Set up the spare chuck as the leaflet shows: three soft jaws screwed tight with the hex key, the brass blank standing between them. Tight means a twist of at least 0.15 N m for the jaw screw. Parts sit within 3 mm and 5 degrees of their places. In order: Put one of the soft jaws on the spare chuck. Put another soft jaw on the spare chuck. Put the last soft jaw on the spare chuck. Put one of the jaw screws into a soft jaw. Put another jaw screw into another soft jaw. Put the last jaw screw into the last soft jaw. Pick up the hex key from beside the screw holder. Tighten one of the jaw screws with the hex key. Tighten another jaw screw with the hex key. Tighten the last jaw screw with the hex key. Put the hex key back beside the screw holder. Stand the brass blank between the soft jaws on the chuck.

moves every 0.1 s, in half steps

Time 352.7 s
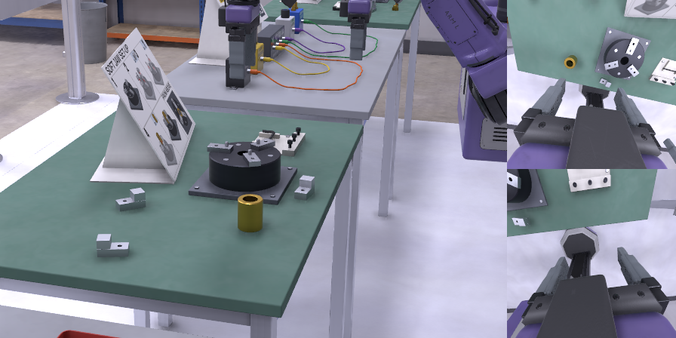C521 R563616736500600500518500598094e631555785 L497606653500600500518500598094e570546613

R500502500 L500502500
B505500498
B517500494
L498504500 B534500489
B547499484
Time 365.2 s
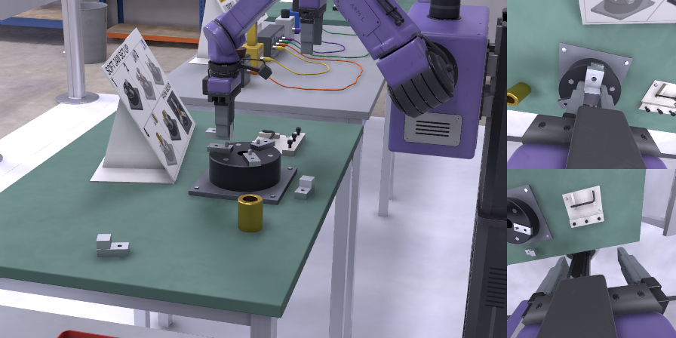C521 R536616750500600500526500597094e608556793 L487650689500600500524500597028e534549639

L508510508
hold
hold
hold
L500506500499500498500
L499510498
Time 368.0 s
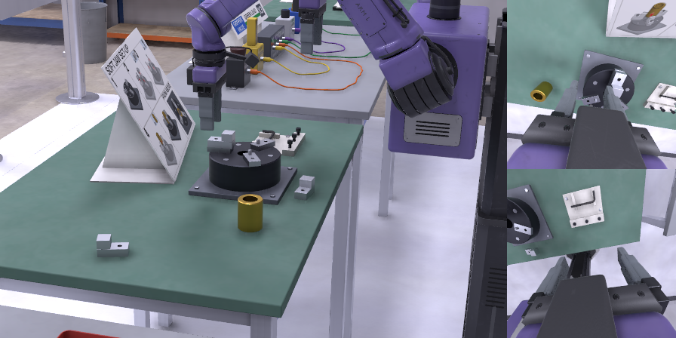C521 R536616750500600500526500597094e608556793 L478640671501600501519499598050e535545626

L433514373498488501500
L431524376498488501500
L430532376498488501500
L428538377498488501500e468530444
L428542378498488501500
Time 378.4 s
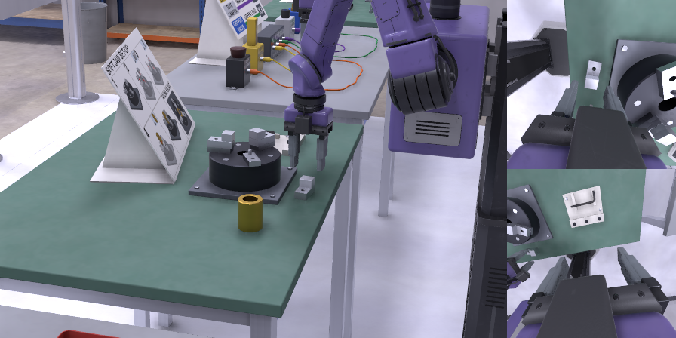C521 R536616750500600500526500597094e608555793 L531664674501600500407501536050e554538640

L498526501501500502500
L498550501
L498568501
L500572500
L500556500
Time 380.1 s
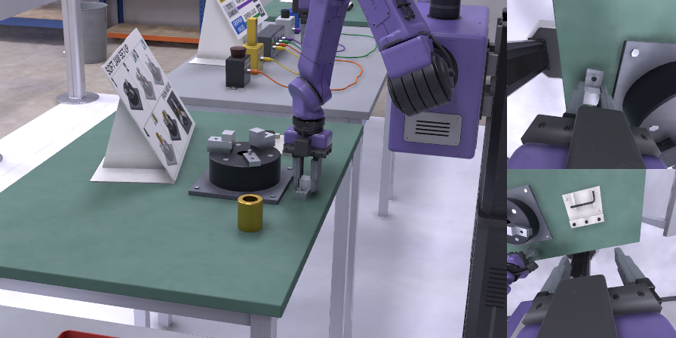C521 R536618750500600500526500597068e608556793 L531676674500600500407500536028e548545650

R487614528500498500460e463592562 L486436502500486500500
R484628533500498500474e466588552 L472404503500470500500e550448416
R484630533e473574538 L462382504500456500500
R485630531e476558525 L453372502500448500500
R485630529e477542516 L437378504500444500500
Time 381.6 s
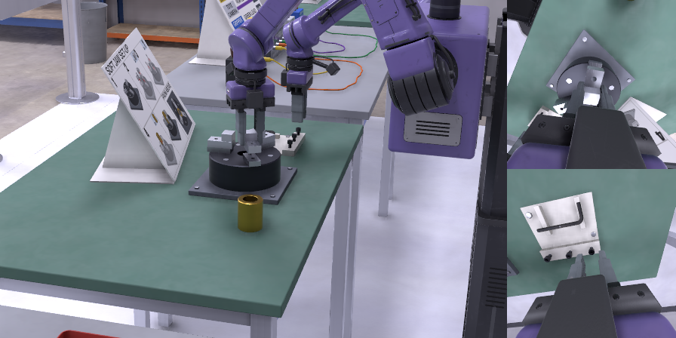C521 R530664761500600500524500597028e594580805 L500651677500600500404500473028e548540640

hold
L500502500
hold
hold
R500504500
R498506501
hold
hold
R500502500
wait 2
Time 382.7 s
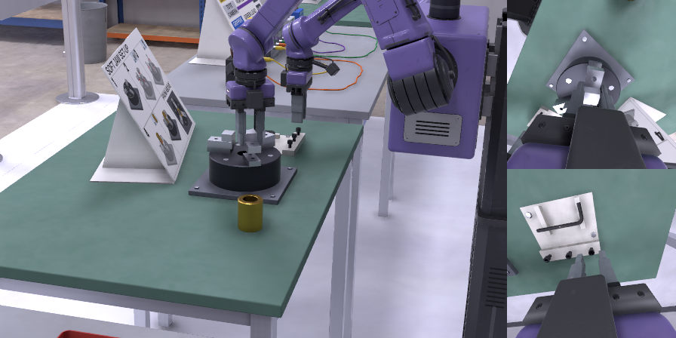C521 R530665761500600500524500597028e594580805 L500651677500600500404500473028e548540640

L500506500
L499510498
L499516498
L499520498
L502524499
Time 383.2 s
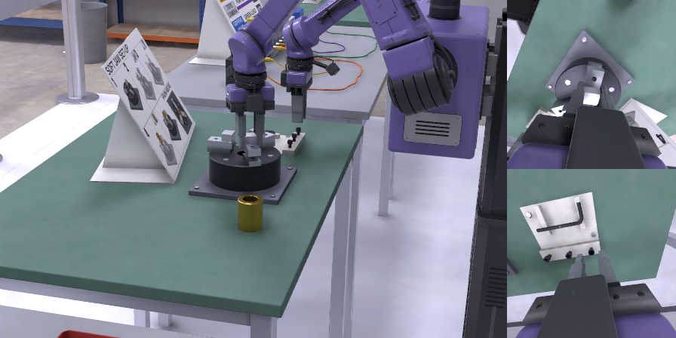C521 R530665761500600500524500597028e594580805 L500653677500600500404500473028e548541641

L502524499
L500518500
hold
hold
hold
R498528499 L500504500500500500516
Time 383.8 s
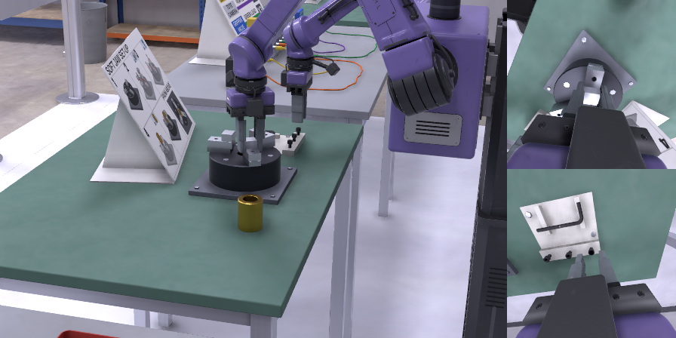C521 R530665761500600500524500597028e594580805 L500655677500600500404500473028e546542642

R496550499502502499500
R496554499
R498538499 L500496500
R500520500 L500462500
R502510499500500500472 L500426492
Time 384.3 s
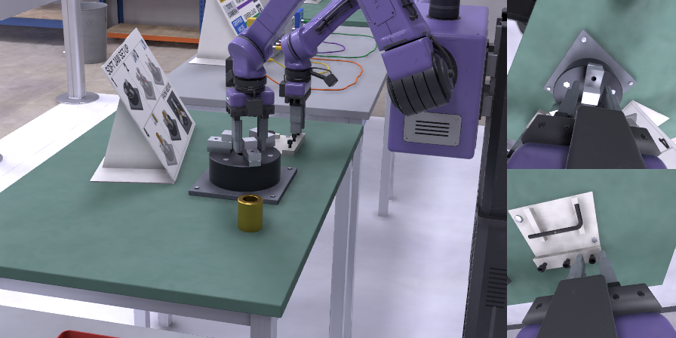C521 R529672761500600501525499597028e590581804 L500654677500600500404500473044e547541642

L493424458e539464438
L487444419
L480472385
L476486372
L476492366
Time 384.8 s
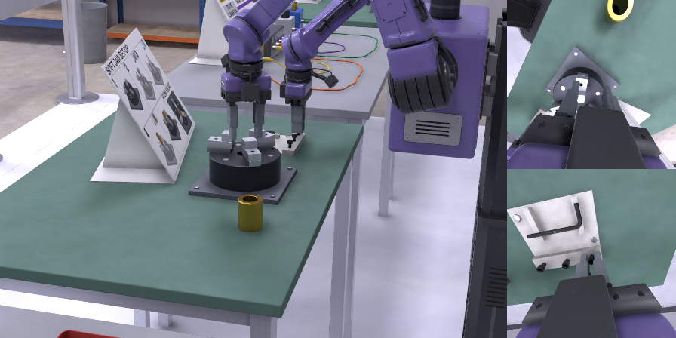C521 R530672761500600501525499597012e590581804 L497643663500600500404500473044e552536629

L479492367e515490417
L478492365
L478492365e520494435
L476492364e528490495
L476492364e526490520
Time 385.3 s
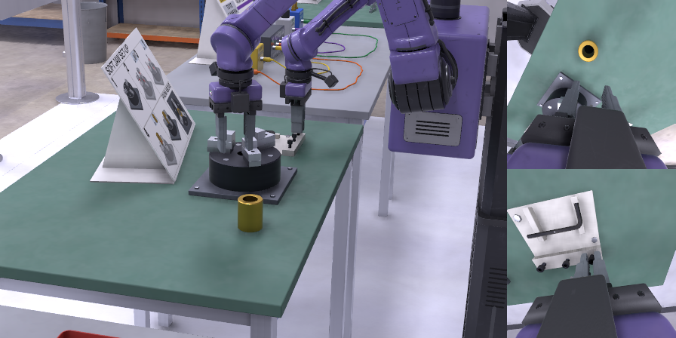C521 R530672761500600501525499597012e590581804 L493641637500600501404500473044e554535616

L474490366e519494518
L474488366e509498487
L474488364
L477490367
L482494401
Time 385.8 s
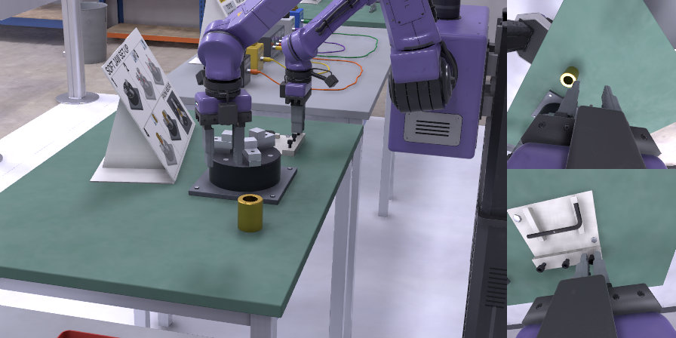C521 R530672761500600501525499597012e590581804 L488639612500600501404500473044e554535613

L491498442
hold
hold
hold
hold
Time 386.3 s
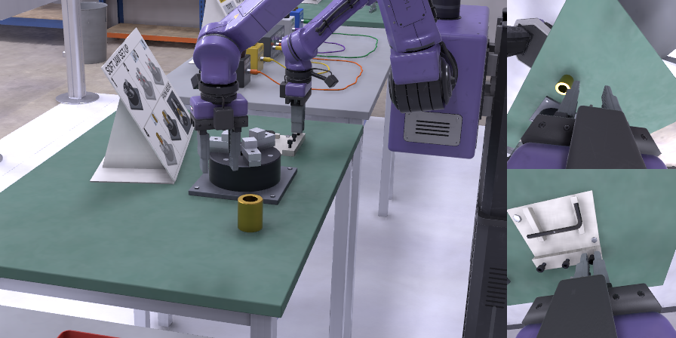C521 R530672761500600501525499597012e590581804 L487638604500600500404500473044e554535611

hold
hold
R500464500e524490504
R497426495e531478500
R480402470
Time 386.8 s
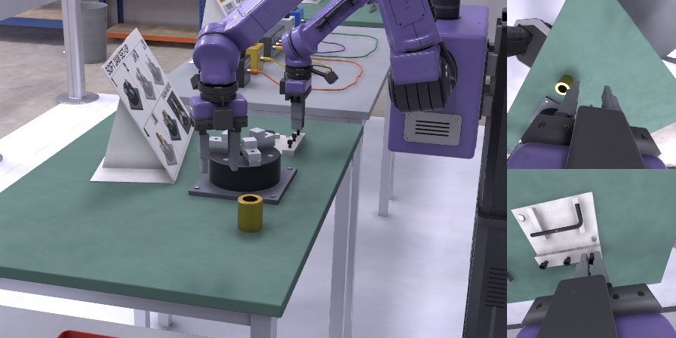C521 R530668761500600501525499597012e592580805 L487639604500600500404500473044e554535611

R462402442500500500500
R443410418
R435414406
R432416402e430436432
R434418402e435444428
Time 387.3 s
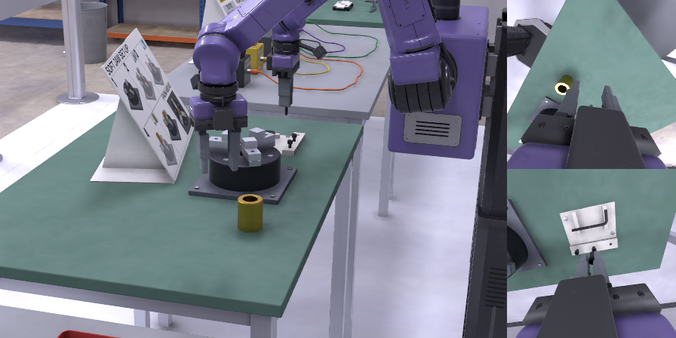C521 R520649747500600501525499597012e582567795 L487639604500600500404500473044e554535611

R433424398e434452424
R430432394e432458417
R425444390e430466409
R422456386e427476404
R421472382e425488398
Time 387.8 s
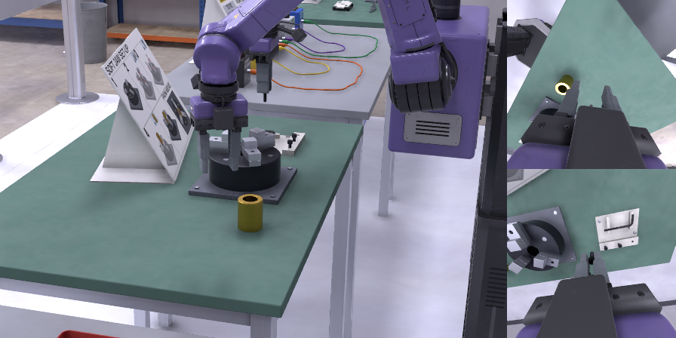C521 R506636727501600501525499597012e568560778 L487639604500600500404500473044e554535611

R418484381e424498394
R418496379e425512390
R418506379e428522387
R418522381e432538386
R422536388
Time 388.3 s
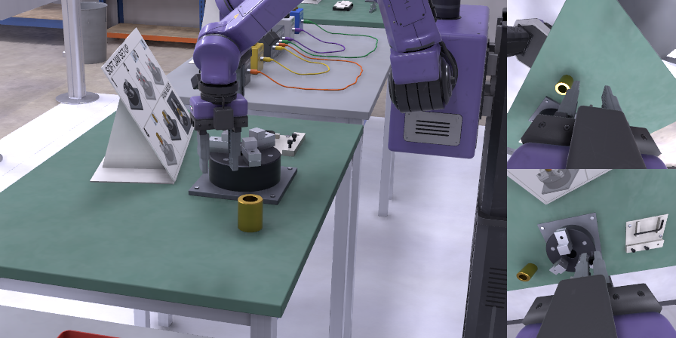C521 R490634704501600501525499597012e552563757 L487639604500600500404500473044e554535611

R436554407
R452564430
R470554458
hold
hold
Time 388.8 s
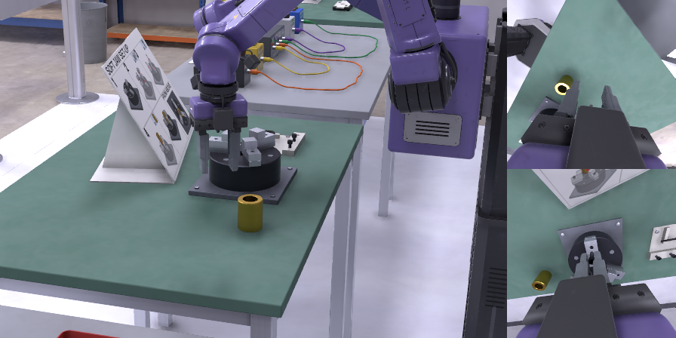C521 R481644691501600501525499597012e544572742 L487639604500600500404500473044e554535611

hold
hold
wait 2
R501504502
R499504504
hold
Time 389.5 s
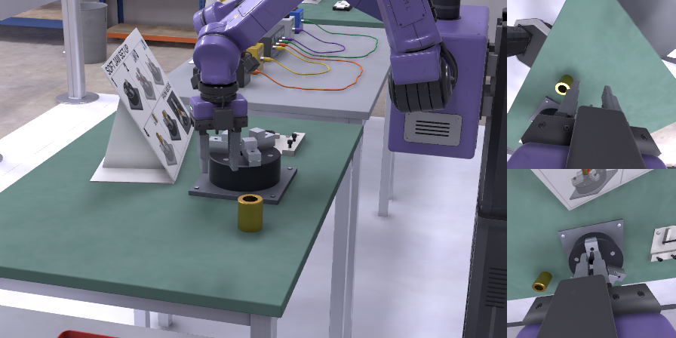C521 R481644691500600500525499597012e544572742 L487639604500600500404500473044e554535611

hold
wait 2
R500508500
R499516502499500502500
R499522502
R501524502
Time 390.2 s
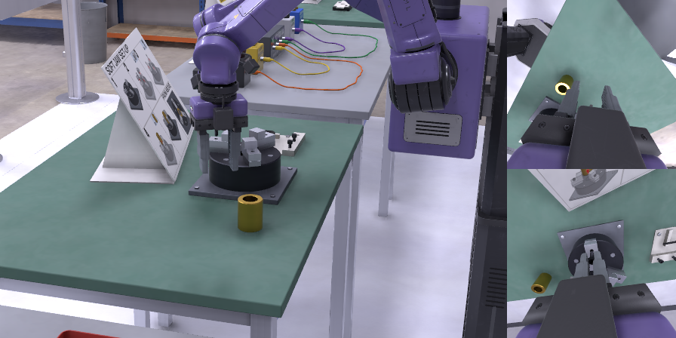C521 R480646691499600500525500597012e544573743 L487639604500600500404500473044e554535611

R500526500
R502528499
R502530499
R502530499
R502524499
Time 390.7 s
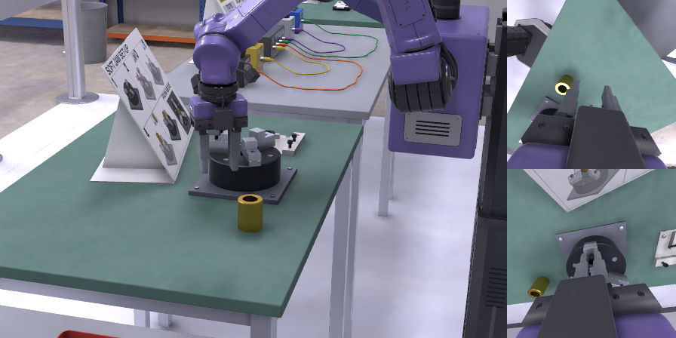C521 R481651691499600500525500597012e543574743 L487639604500600500404500473044e554535611

Re497506505
hold
hold
hold
hold
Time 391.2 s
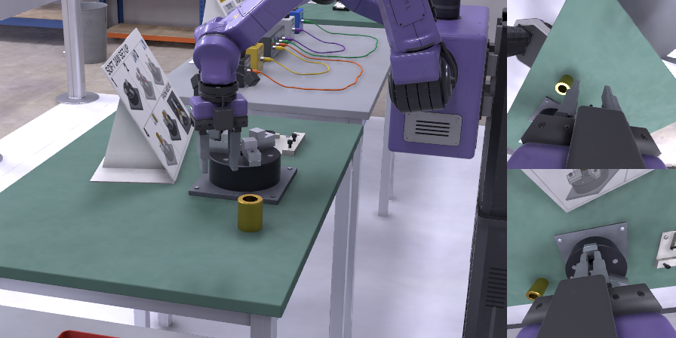C521 R481652691499600500525500597012e543576743 L487639604500600500404500473044e554535611

R500504500500500500515
R500504500500500500514
hold
hold
R500496500
R500472500
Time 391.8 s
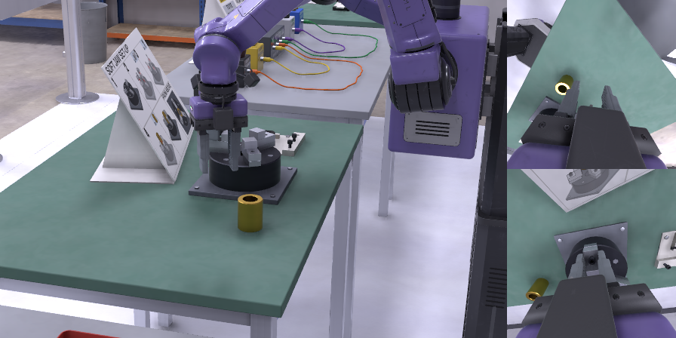C521 R481652691499600500525500597026e543576743 L487639604500600500404500473044e554535611

R505446505
R528448536500494500500
R557466572499486498503e541446584
R581488601499476498500e552450618
R591498616499470498500e562460632
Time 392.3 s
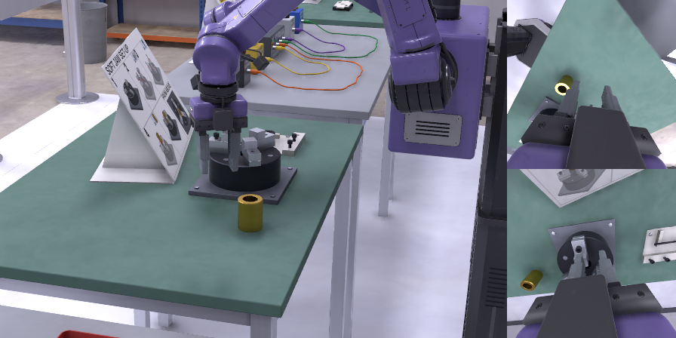C521 R487645699499600500519500598029e548568753 L487639604500600500404500473044e554535611

R596504619499468498500e573470632
R598510619499468498500e580480628
R598520617501470498500e583492623
R597530615501470498500e585504616
R595542613501470498500e586518612
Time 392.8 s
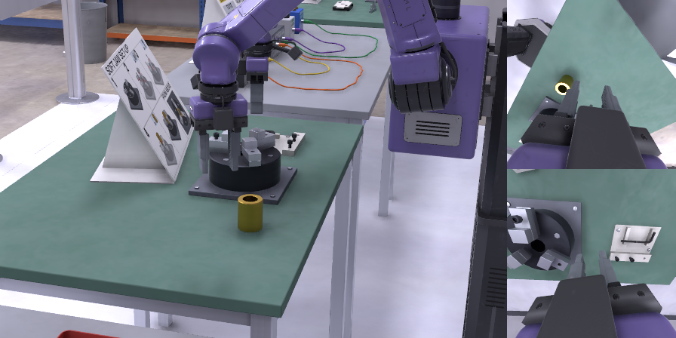C521 R505646722499600499499501600029e562565777 L487638604500600500404500473044e554535611

R592554612501470498500e588530605
R589562609501470498500e591540600
R586568605502472499500
R579574595500474500500
R567576579500478500500
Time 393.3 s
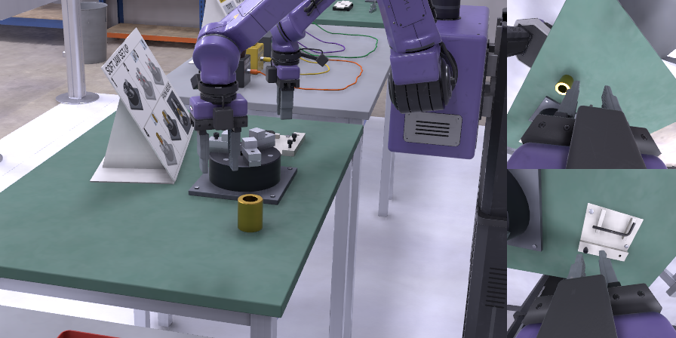C521 R522657742499600499480500598029e579573797 L487639604500600500404500473044e554535611

R547560554499484498500
hold
hold
hold
R500504500502500499500
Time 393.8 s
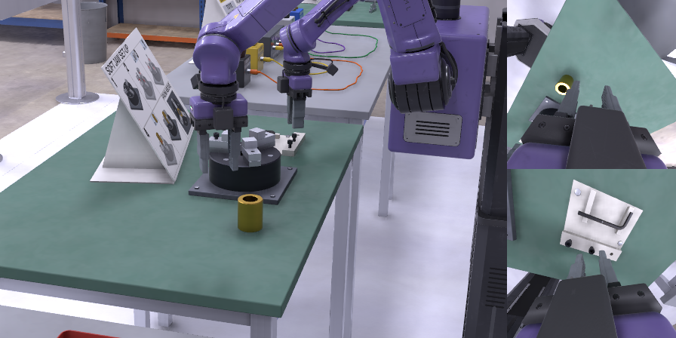C521 R528664749500600499473501596029e585578802 L487639604500600500404500473044e554535611

hold
hold
R501516502
R499530502502500499500
R500540500e487512499
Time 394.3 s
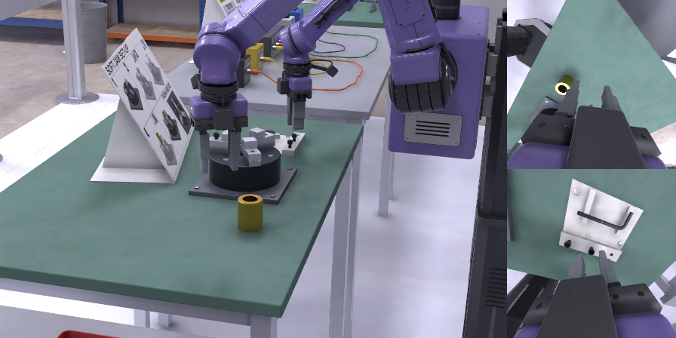C521 R528666749500600500473500596029e584579801 L487638604500600500404500473044e554535611

R500542500
R500534500
R500526500
hold
hold
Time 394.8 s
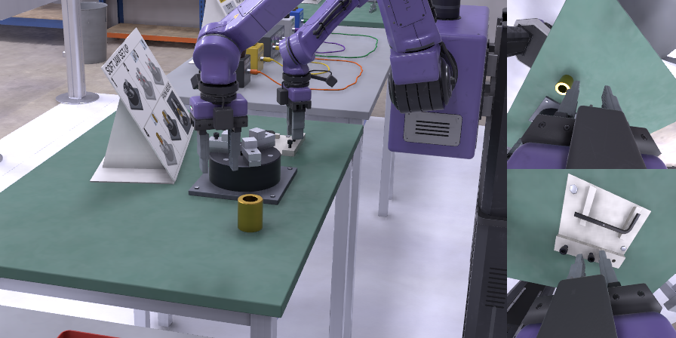C521 R528672749500600500473500596029e581581801 L487639604500600500404500473044e554535611

hold
R500502500500500500471
hold
R500502500
hold
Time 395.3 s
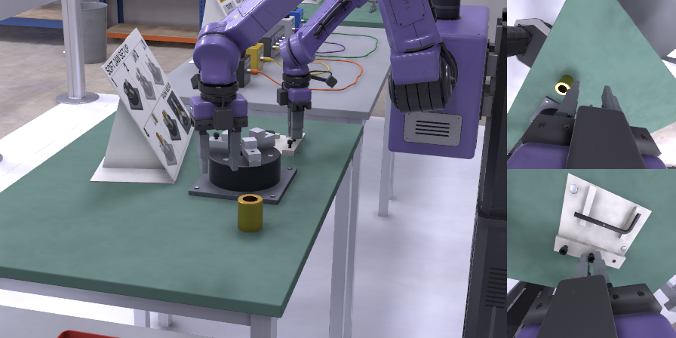C521 R527672749500600500473500596012e581581801 L487639604500600500404500473044e554535611

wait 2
R500504500
R500498500
R500464500
R497428495500498500500
R486416464500490500500e502456483
R475426430499480498500e465454464
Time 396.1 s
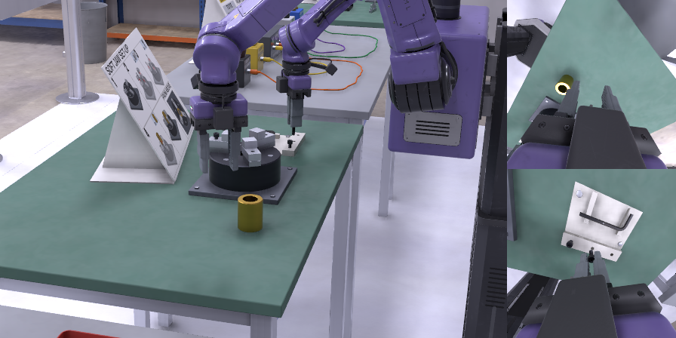C521 R527662747500600500471500596012e583578801 L487638604500600500404500473044e554535611

R465442402499470498500e436454445
R459450387499466498500e424456433
R456452383500466500500e424460425
R458452381498466501500e430466424
R458452381498466501500e433470421
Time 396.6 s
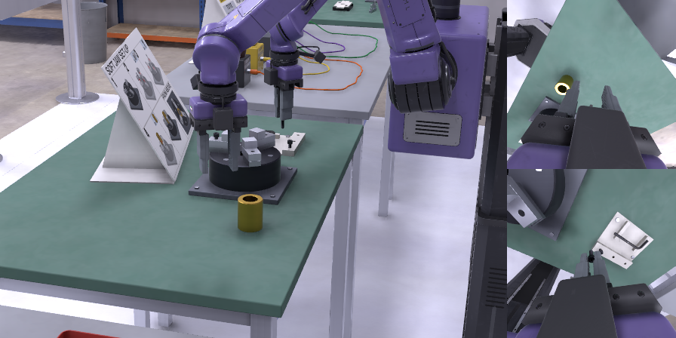C521 R519652726501600501451499587012e569570788 L487639604500600500404500473044e554535611

R460452380498464501500e437476420
R458454381498464501500e440480417
R459456385498466501500e446484415
R462472398498470501500e453492424
R471488417498476501500e462500436
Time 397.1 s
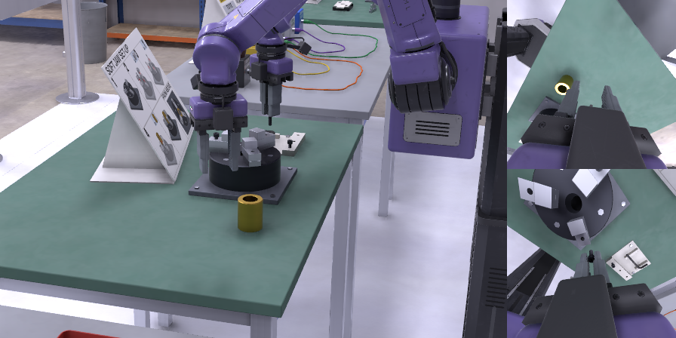C521 R511643704501600501433500574012e556567772 L487639604500600500404500473044e554535611

R482500447499484502500
R490504472
hold
hold
hold
hold
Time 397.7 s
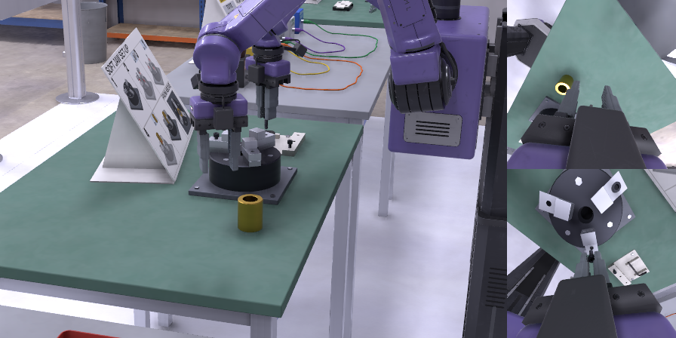C521 R509643699500600500429500570012e553568767 L487638604500600500404500473044e554535611

R499508502502500499500
R499512502
R499518502504500501500
R501520502504500501500
R501520502
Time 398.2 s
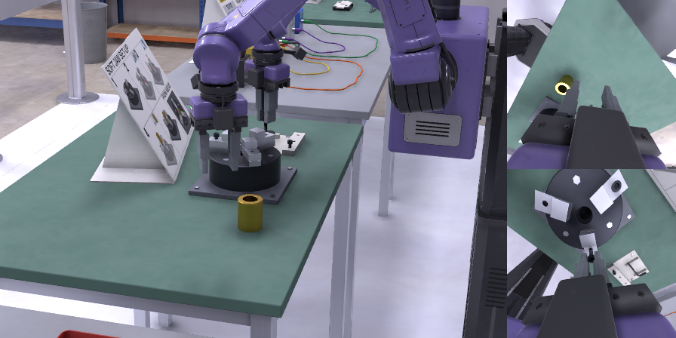C521 R509646699500600502429498570012e552568766 L487639604500600500404500473044e554535611

R502522499
R500524500
R500528500
R500530500
R500532500
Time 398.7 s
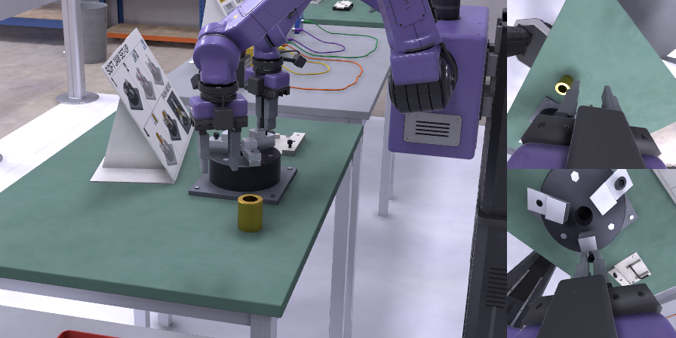C521 R509650699500600503429498570012e551570765 L487639604500600500404500473044e554535611

hold
R500516500
hold
R500504500
hold
hold
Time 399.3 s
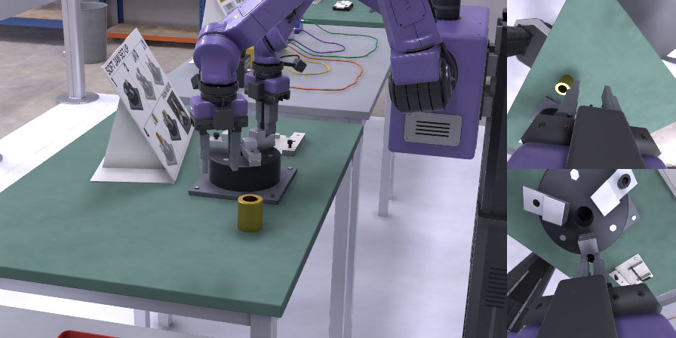C521 R509652699500600503429498570012e551570765 L487639604500600500404500473044e554535611

R500504500500500500514
hold
hold
hold
R500486500e505492505
R500458500e514480507
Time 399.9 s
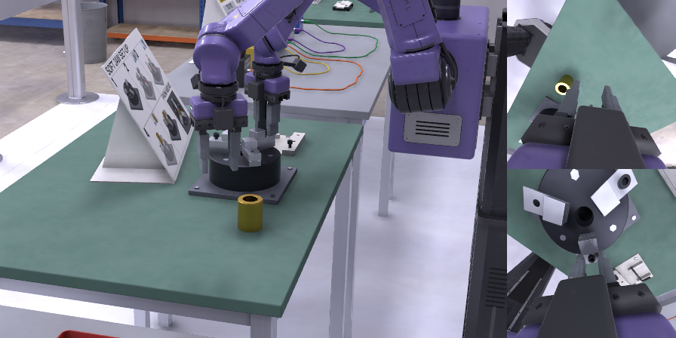C521 R509652699500600503429498570026e551571765 L487638604500600500404500473044e554535611

R508456523500492500500e524480529
R522484560500476500500e536496565
R539522597498460499500e549518599
R547548622498452499500e561538618
R552558631498448499500e572550622
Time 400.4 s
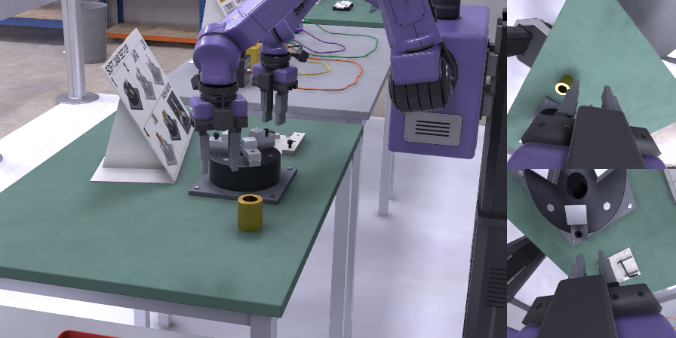C521 R514651713499600501416499555026e557572777 L487639604500600500404500473044e554535611

R554560631498448499500e581556617
R552564623499450498500e584560606
R546570610499456498500
R535564584499466498500
R522546552
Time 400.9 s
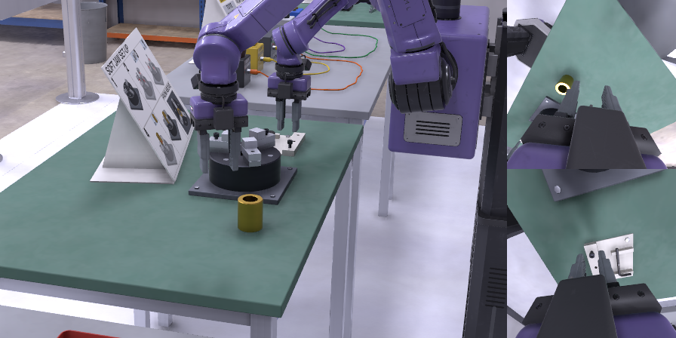C521 R523663735500600500404500528026e572584797 L487638604500600500404500473044e554535611

hold
R504510507502496499500
hold
hold
hold
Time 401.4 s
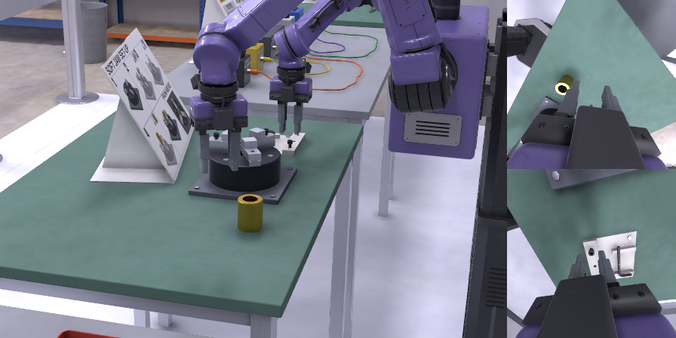C521 R524665737500600500403500525026e574586799 L487639604500600500404500473044e554535611

R500528500
R500550500
R501554498
R500538500
R500520500
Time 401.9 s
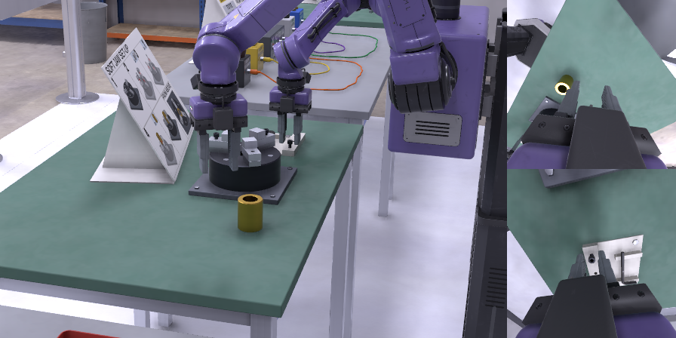C521 R524671737500600500403500525026e572588798 L487639604500600500404500473044e554535611

hold
hold
R500504500500500500474
hold
hold
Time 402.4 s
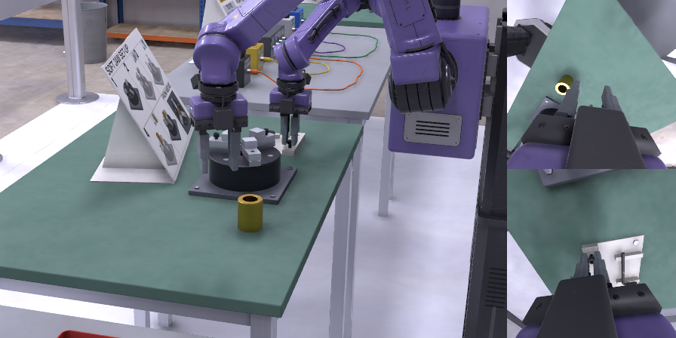C521 R524672737500600500403500525012e572589798 L487639604500600500404500473044e554535611

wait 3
R500464500e513480503
R498426494e519466503
R490400470500492500500
R482398441499484498500
R473402416499478498500
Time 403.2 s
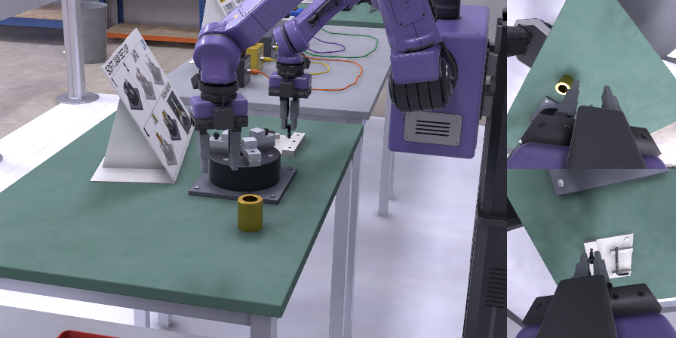C521 R523659733500600500403500522012e572583797 L487638605500600500404500473044e554535611

R468404405499476498500
R467408399500474500500e450444430
R467412399498474501500e451450426
R467420393498474501500e449458418
R464430388498474501500e447462409
